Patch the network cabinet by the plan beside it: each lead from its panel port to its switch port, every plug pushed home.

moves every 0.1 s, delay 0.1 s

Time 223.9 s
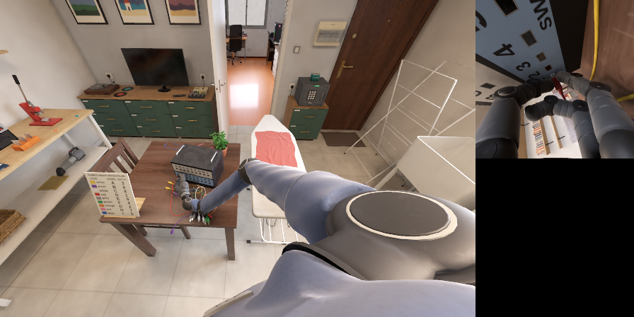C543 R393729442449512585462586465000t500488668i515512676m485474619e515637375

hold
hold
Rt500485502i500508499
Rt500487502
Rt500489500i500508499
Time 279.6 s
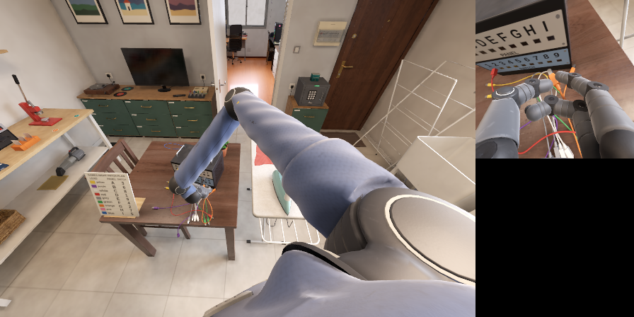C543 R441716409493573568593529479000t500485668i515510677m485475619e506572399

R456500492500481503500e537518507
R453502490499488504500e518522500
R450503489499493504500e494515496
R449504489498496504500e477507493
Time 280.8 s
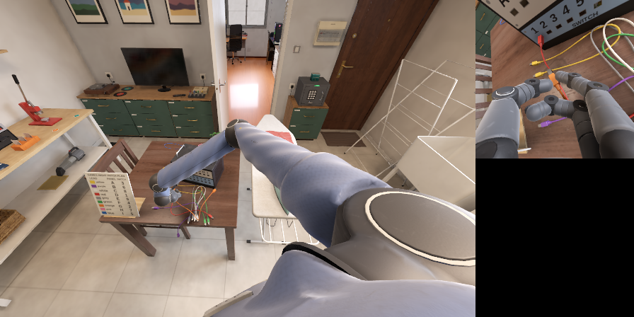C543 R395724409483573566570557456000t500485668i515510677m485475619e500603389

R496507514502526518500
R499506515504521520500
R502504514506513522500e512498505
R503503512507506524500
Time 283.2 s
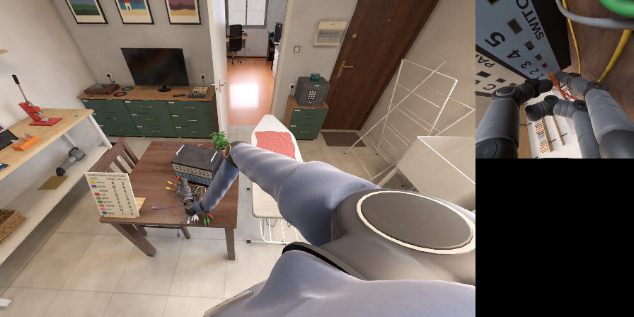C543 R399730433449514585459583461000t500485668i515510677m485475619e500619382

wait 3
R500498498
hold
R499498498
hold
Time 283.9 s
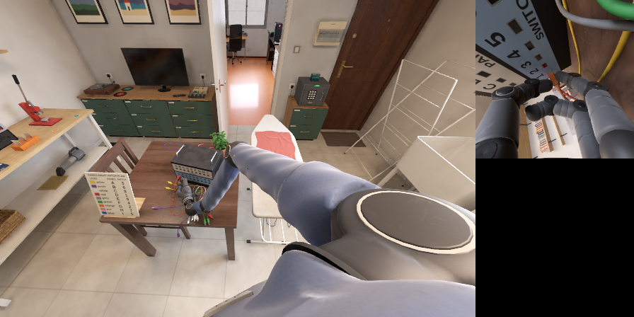C543 R399730432449514585459583462000t500485668i515510677m485475619e500619382

hold
hold
hold
hold
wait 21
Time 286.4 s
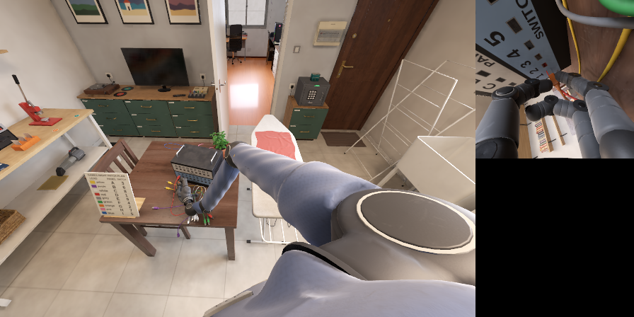C543 R398730432449514585459583462000t500485668i515510677m485475619e500619382

hold
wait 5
R501497501501501501500e506510497
R501497503502502503500e508516493
R502498504502502503500
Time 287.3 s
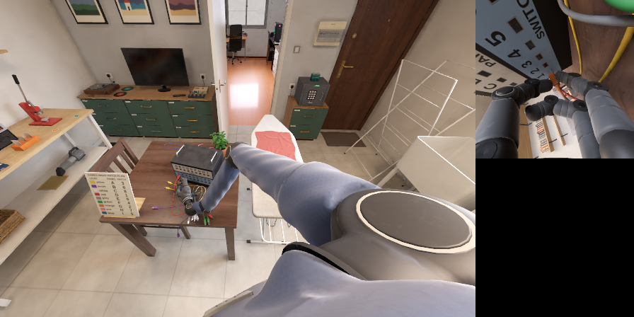C543 R399730433450512586457582463000t500485668i515510677m485475619e502621381

R501497503e505513494
R501497502501501502500e507512495
Re507511496
R500498500
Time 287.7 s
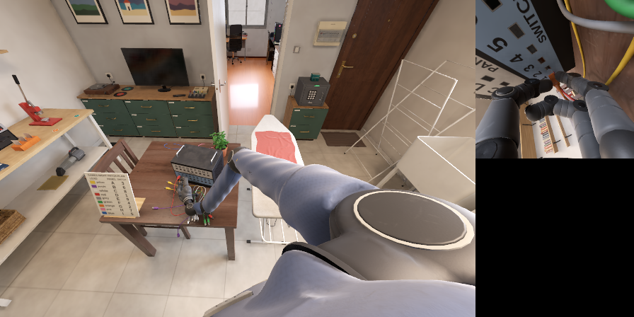C543 R399730435451510586454582464000t500485668i515510677m485475619e503625379

hold
R500498499
hold
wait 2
R501498500e505504499
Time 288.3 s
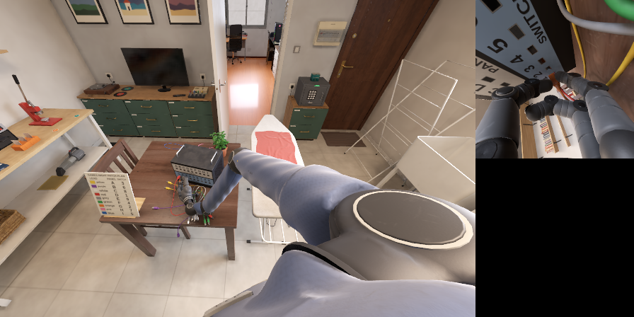C543 R399730435451510586454582465000t500485668i515510677m485475619e504625379

R501498501e509508498
R501498501e510509498
Re509508498
R500498499e508508497
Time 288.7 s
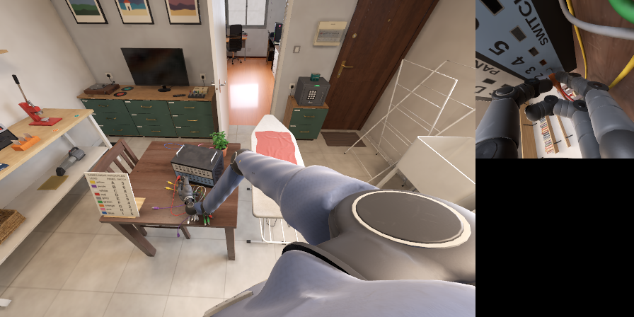C543 R400729436451510586454581465000t500485668i515510677m485475619e507627379

Re508508497
R501498499
R502499499e509508497
R501499500e510509496
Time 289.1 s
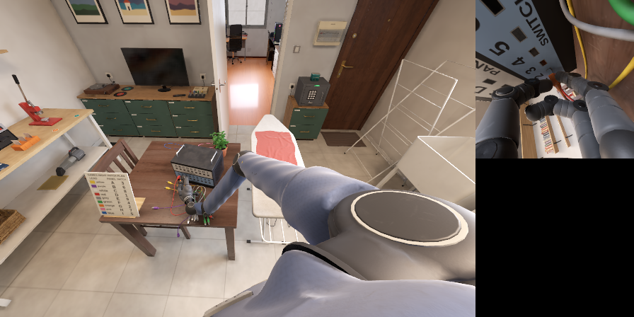C543 R400729436451510586454581465000t500485668i515510677m485475619e509630378

R500500500e508510495
R498498500e506508496
R499498500501499499500e507507497
R500497499500499498500e509504499
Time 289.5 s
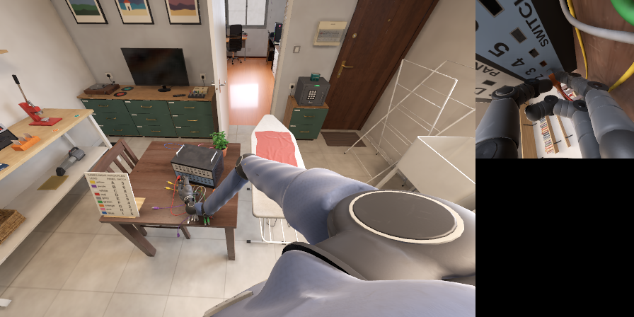C543 R400729436450510586455582465000t500485668i515509677m485475619e512633377

R501497499499500497500e510502501
R501498500500500499500e508506498
R502499500501500503500e506512493
R501499500502500505500e503515489
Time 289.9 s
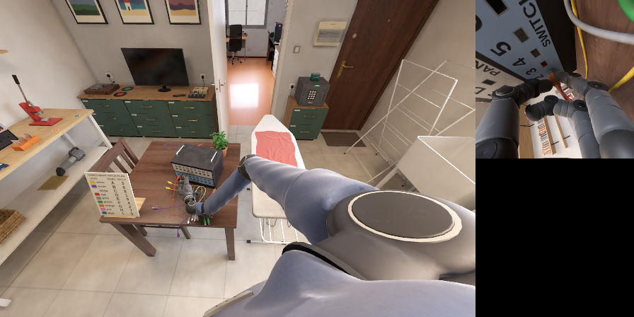C543 R400729436450511586455582464000t500485668i515510677m485475619e515635377

R500499500502500504500e502515489
R500499500501500501500
R500498500500500498500e508504499
Re507502500
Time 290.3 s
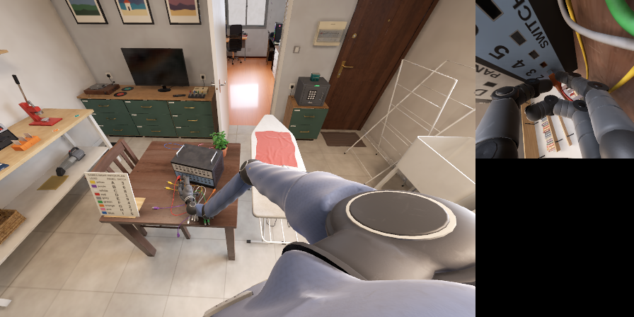C543 R400729437450509586454581465000t500485668i515510677m485475619e517638375

R500498500500500499500
hold
hold
R499498501500500497500
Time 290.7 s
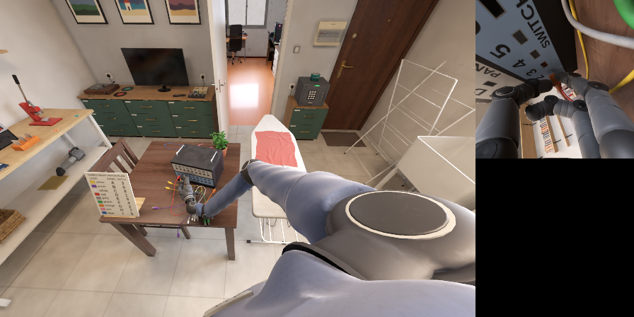C543 R400729437450509586454582465000t500485668i515510677m485475619e518638375

R499498502500500495500
R500499502501500500500
R501499502503500505500
R500499502502500501500
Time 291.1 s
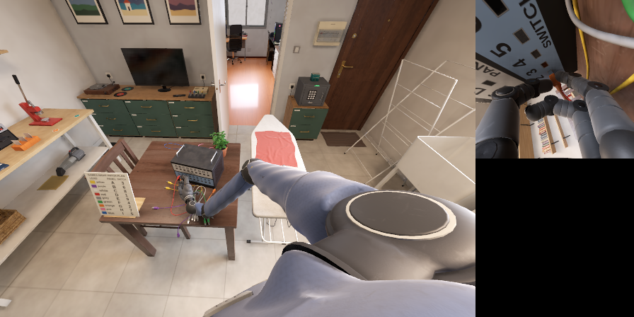C543 R400729437450508586455582466000t500485668i515510677m485475619e517639374

R499498502499500495500
R500497502500500498500
R501498502502500504500
R500499502
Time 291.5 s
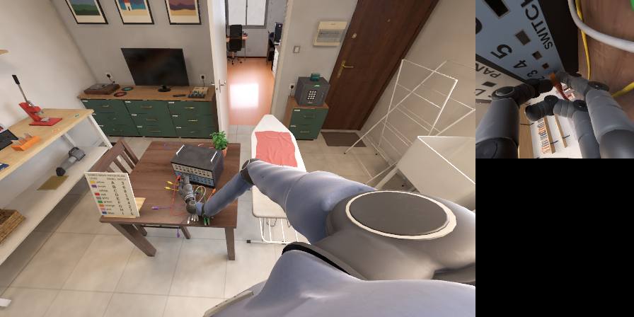C543 R400729438450508586455583467000t500486667i515510677m485475619e517639374

R500498502500500500500
R500498502499500498500
hold
hold
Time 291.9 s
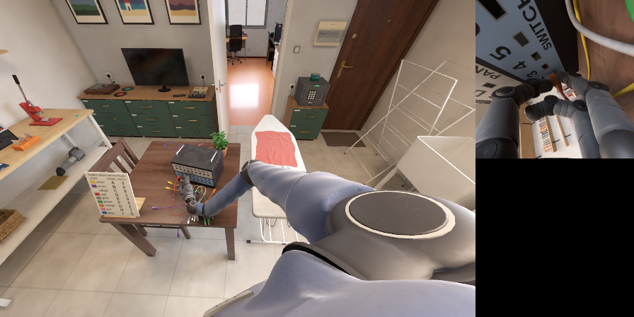C543 R400729438450509586456583466000t500486667i515510677m485475619e517639375

R500498503
hold
R500498504
R499498503
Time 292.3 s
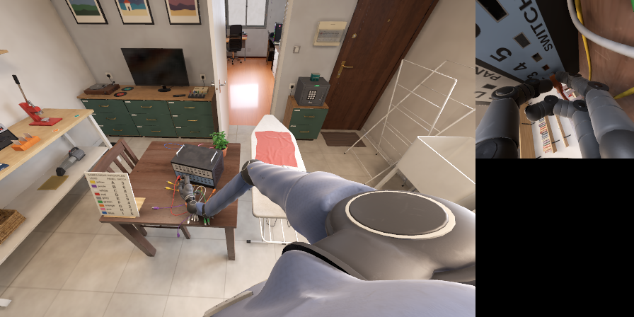C543 R400729439450509586456583466000t500486667i515510677m485475619e518638375

hold
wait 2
Rt500484502i500508499
Rt500485502
R500498502t500487501i500508499
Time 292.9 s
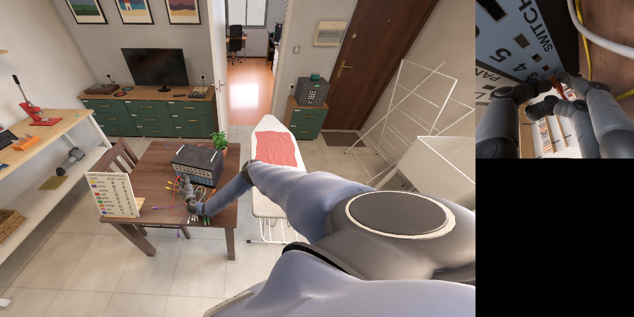C543 R400729439450509586456583466000t500478668i515514675m485475619e518638375

Rt500487500i500512501
Rt500489499i500507502
Rt500489498i500504502
Rt500488499i500502503
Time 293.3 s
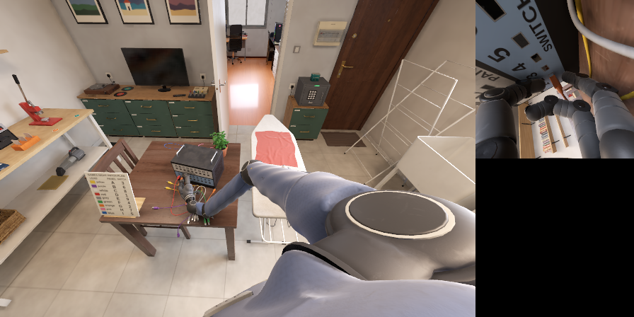C543 R400729439451508586456583467006t500470666i515523677m485475619e517639374

Rt500487500i500500502
Rt500488502i500499500
Rt500491504
Rt500495506
Rt500499507
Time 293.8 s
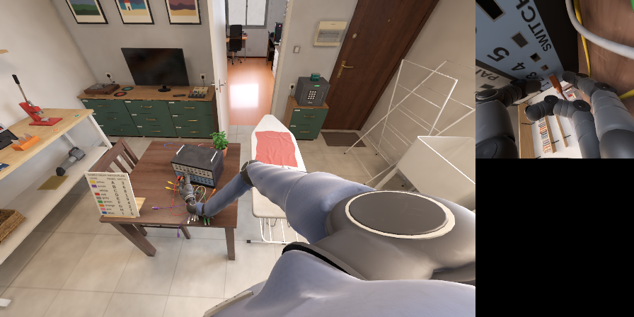C543 R400730439451508587456583467011t500465665i515522678m485475619e517639374

Rt500501508
Rt500503507
Rt500502504
Rt500499501
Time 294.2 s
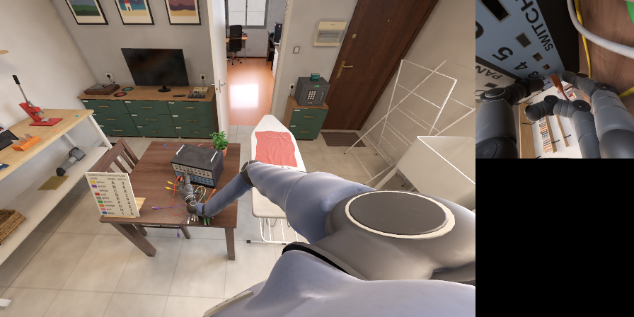C543 R400729439451508587456583467004t500471671i515522678m485475619e517639375

Rt500492498
Rt500492498
R507497497500499498500
R517495487501500495500e518499504
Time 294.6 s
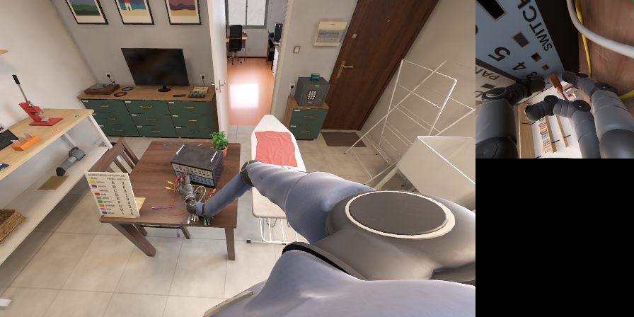C543 R400729439450508586456584467005t500470667i515522678m485475619e518638375

R519492481506499482500e517493509
R513492478513498466500e503481514
R504490479517496456500e487470519
R499491478518495453500e479465518
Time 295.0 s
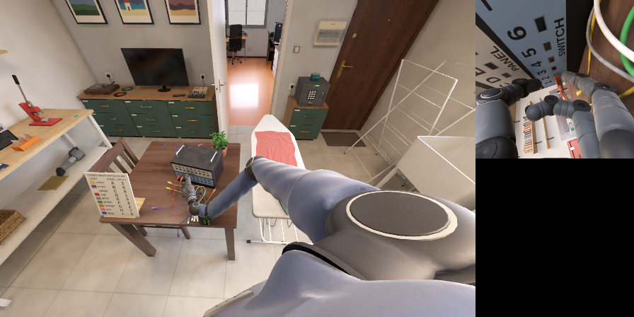C543 R406727432452514587488597478011t500465668i515522678m485475619e519631380

R497489478518494452500e475461518
R495489478517493452500e474460516
R495490480515493454500
R494491481513493458500
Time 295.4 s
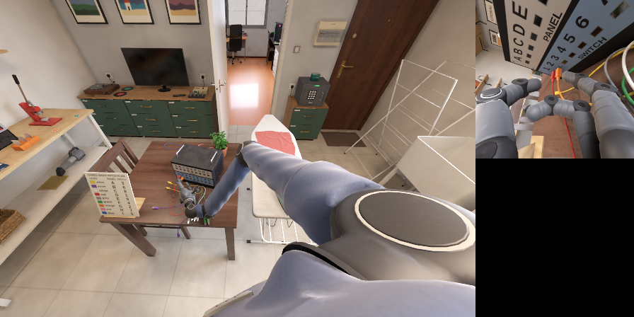C543 R406724423456522587554584506011t500465668i515522678m485475619e508614387

R493495483512492459500
R490501488512491456500
R488508493513489453500
R488512499512487452500
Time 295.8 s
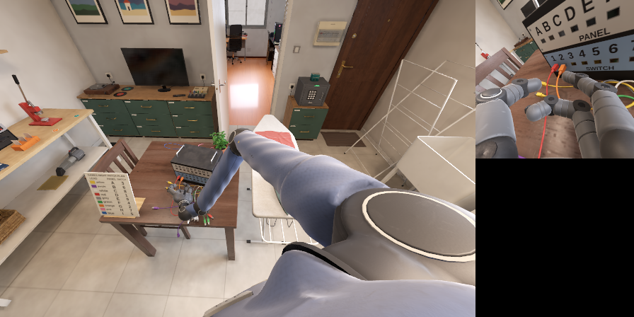C543 R403724419462530587590535527011t500465668i515522678m485475619e504606389

R489514503511486452500
R491514506510485453500
R491512505508486459500
R495506502504492476500
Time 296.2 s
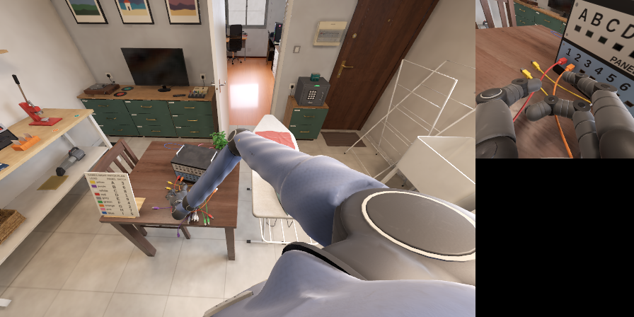C543 R398731420467539586582466547011t500465668i515522678m485475619e502607388

R499501500500498491500
R500498499
hold
hold
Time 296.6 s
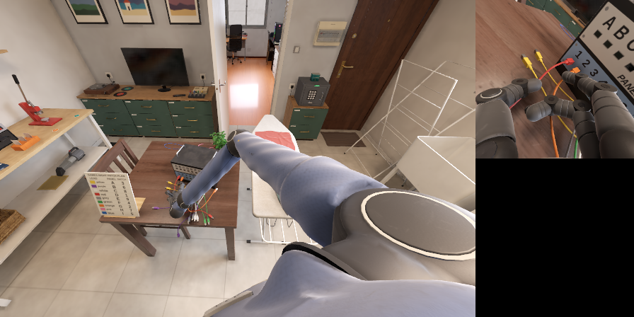C543 R398733421469542585574454549011t500465668i515522678m485475619e503608388

Rt500505499i500506501m500500507
Rt500506500i500513501m500505512
Ri500513501m500507513
Ri500513500m500508513
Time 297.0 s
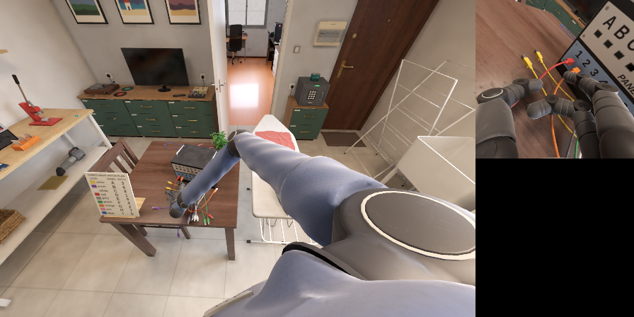C543 R398733421469542585574454549011t500469668i515530679m485477627e503608388

Rt500501501i500513500m500509513
Ri500511499m500510512
Rm500511512
Rm500511511
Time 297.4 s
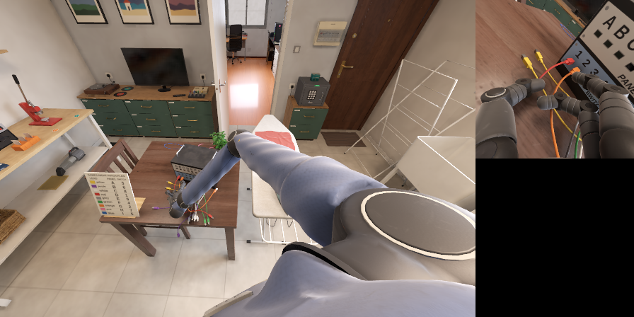C543 R398733421469542585574454549022t500471669i515544678m485487643e503608388

Rm500512511
Rt500500499i500501500m500513510
Rt500501499m500514509
Rt500501499m500514509
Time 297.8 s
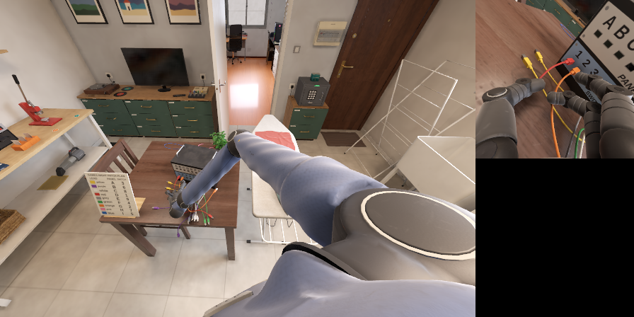C543 R398733421469542585574454549030t500471669i515546678m485502656e503608388

Rt500486501m500501504
Rt500501499m500504505
Rt500503499m500516507
Rt500505501m500516507
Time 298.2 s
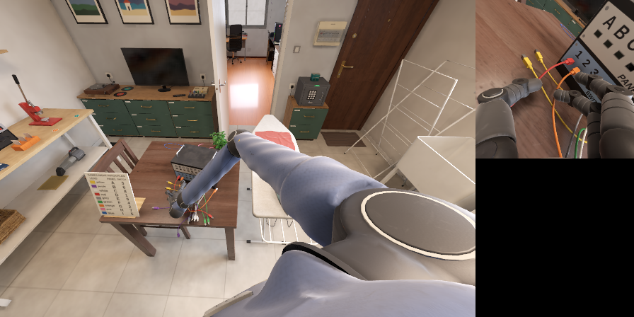C543 R398733421469542585574454549038t500467669i515546678m485510663e503608388

Rt500494506m500517506
Rt500491507m500516505
Rt500492505m500513504
Rt500496503m500510504
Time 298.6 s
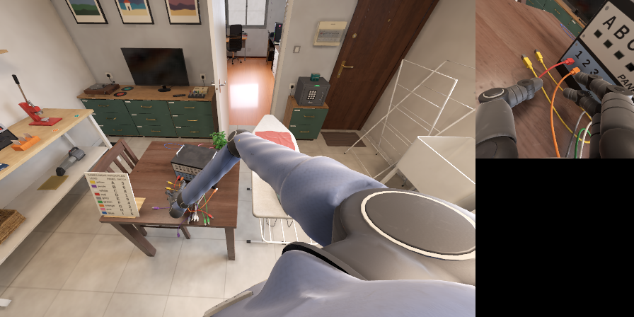C543 R398733421469542585574454549053t500463675i515546678m485532672e503608388

Rm500507503
Rm500506503
Rm500506503
Rm500506503
Rm500505502
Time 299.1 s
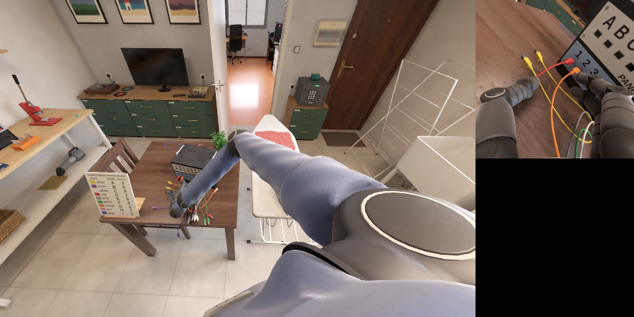C543 R398733421469542585574454549063t500461677i515546678m485546678e503608388

Rt500505500
Rt500515501m500501500
Rt500515500
Rt500516500
Rt500510499
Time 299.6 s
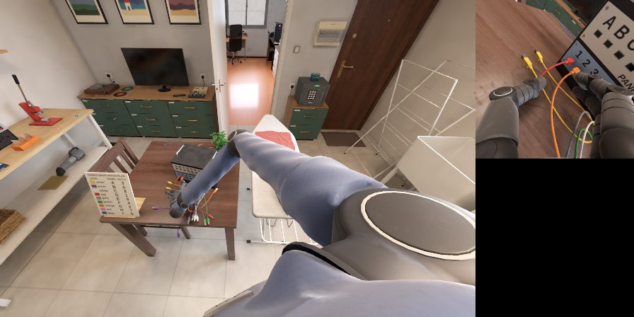C543 R398733421469542585574454549048t500476677i515546678m485546678e503608388

hold
hold
hold
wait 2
R494497506501500500500e490497498
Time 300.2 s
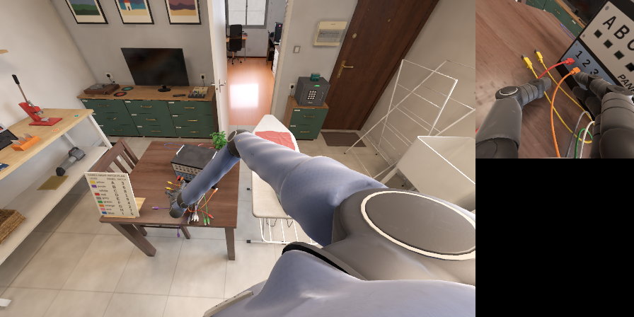C543 R398733421469542585574454549042t500482677i515546678m485546678e503608388

R488497512e483495496
R486499511501500500500e483499494
R489504504e487503493
R491506501e487506492
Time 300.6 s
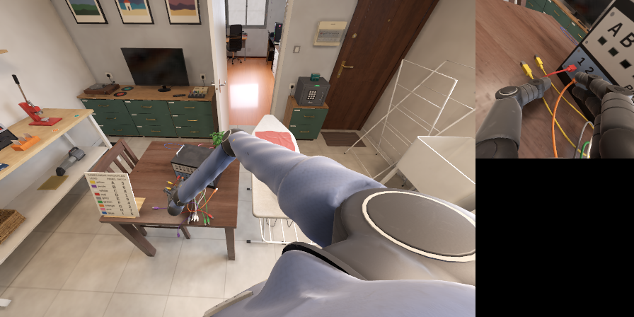C543 R393733425469541586574454549042t500482676i515546678m485546678e496607386

R491505501e487505492
R495503502e492504495
R499500504e497502498
R501498504
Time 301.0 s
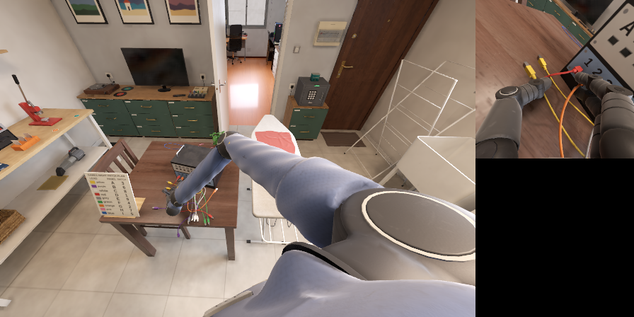C543 R391735427469541586574454549041t500482676i515546678m485546678e493608384

R502497504
R502498503
R501498503
R501498503m500502501
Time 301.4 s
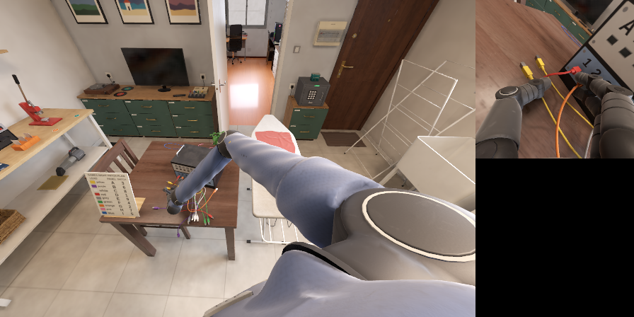C543 R391735428469541586574454549041t500482676i515546678m485544678e493607385

R501498504m500505501
R501498505m500508502
R501498505m500511501
R502499506m500514501
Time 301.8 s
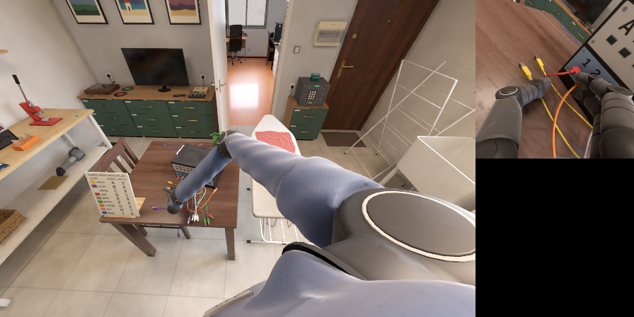C543 R392735429469541586574454549039t500482676i515546678m485542678e494607385

R502499507m500517501
R503498507m500519500
hold
R503497508
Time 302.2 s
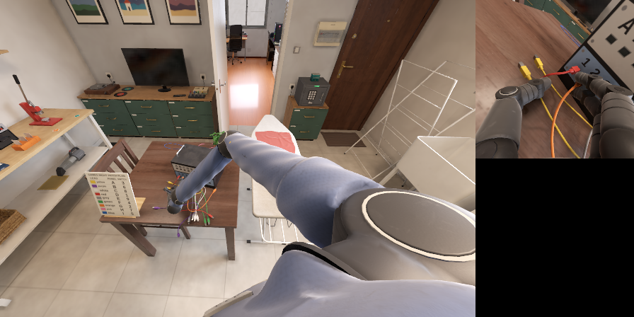C543 R392735429470541586574454548039t500482676i515546678m485542677e494607385

R502496508
R501496508
R500497508
R499498508m500519500
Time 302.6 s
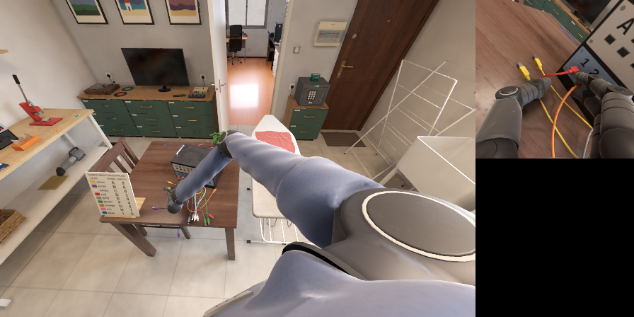C543 R392735430470541586575454548039t500482676i515547678m485542676e494607385

R499499508
R501500508
R502500507i500499501m500515501
R503499507m500513501
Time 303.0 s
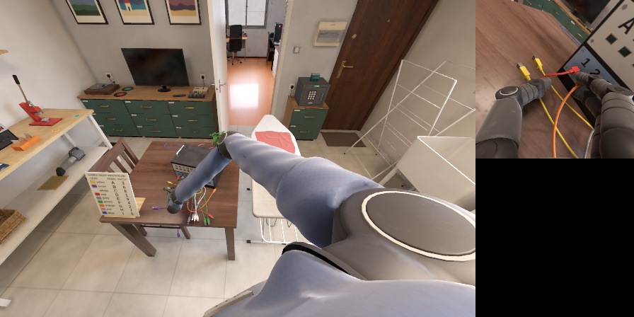C543 R392735430470541586575454548040t500482676i515547678m485543675e493608385

Rm500510502
R502498507i500499501m500508502
R501498506m500506503
R500498506
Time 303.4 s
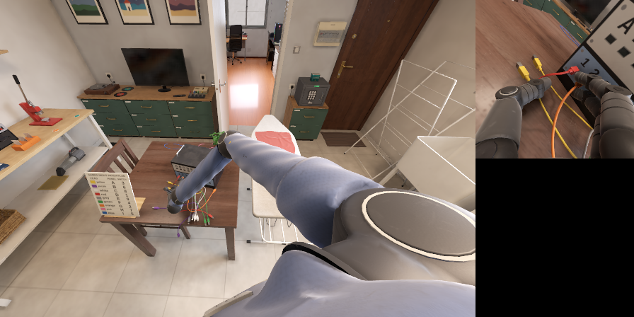C543 R392735430470541586574454548038t500482676i515545679m485541675e493607385

hold
hold
hold
R498499498
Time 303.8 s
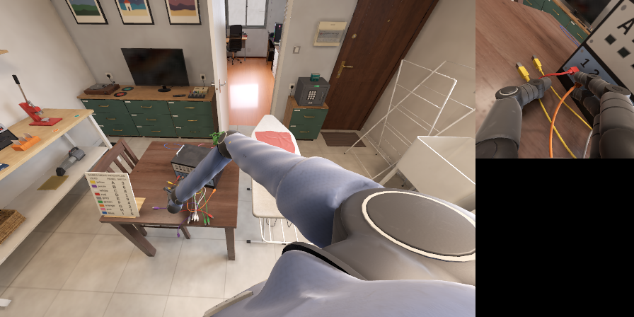C543 R392735430470541586574454548037t500482676i515545679m485539676e493607385

R497498491
R504492487i500501499m500508502
R512486486i500501498m500505501
R516491484i500501499m500501500
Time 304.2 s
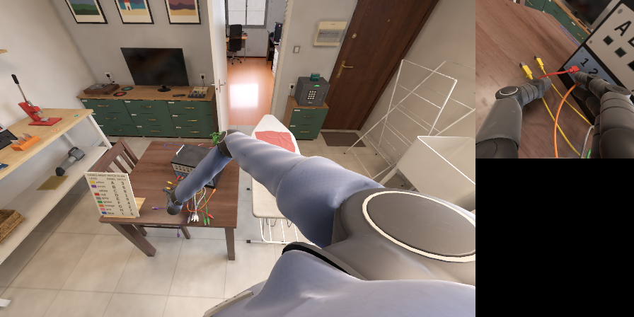C543 R394732425469541586574454549042t500482676i515546678m485548678e496605386

R515498483m500499500
R510501487
R504500494m500498500
hold
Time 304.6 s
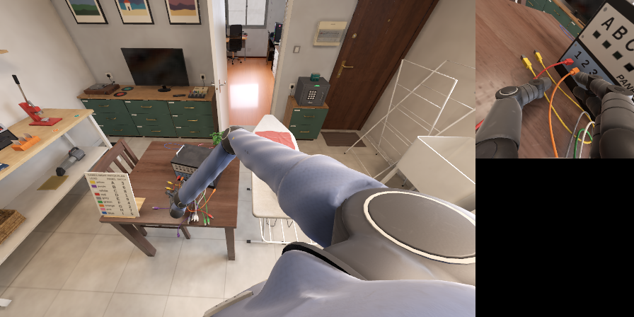C543 R398732421469541586574454549042t500482676i515547678m485548678e497604388

hold
hold
R499498500
R493498506
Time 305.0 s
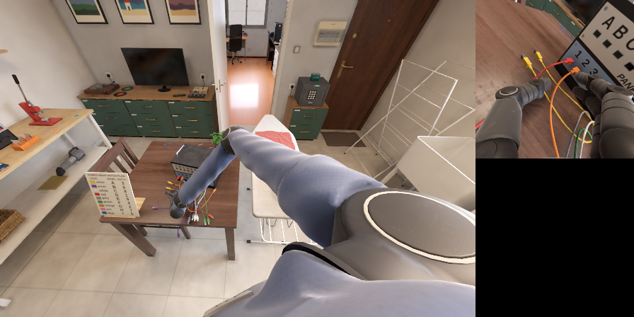C543 R398733421469541586574454549042t500482676i515547678m485547678e497604388

R487498512500501500500
R486500511e496507495
R489504504
R490506501
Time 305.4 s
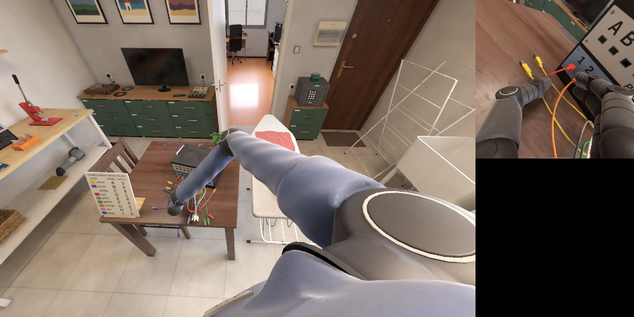C543 R393734425470541586575454548042t500482676i515547678m485547678e495607386

R491506501
R495503502
R500500503
R502498504
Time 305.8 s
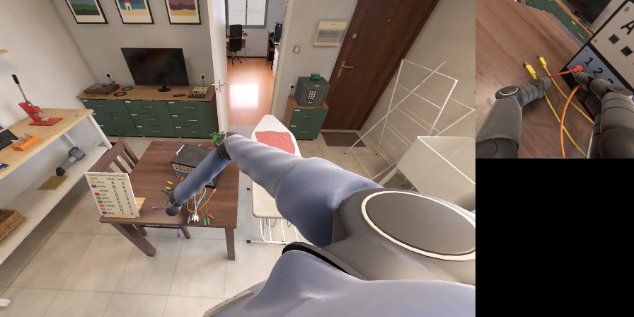C543 R391736427470541586574454548042t500482676i515547678m485547678e493608384

R502498504
R501498504
R501498503
R501497503
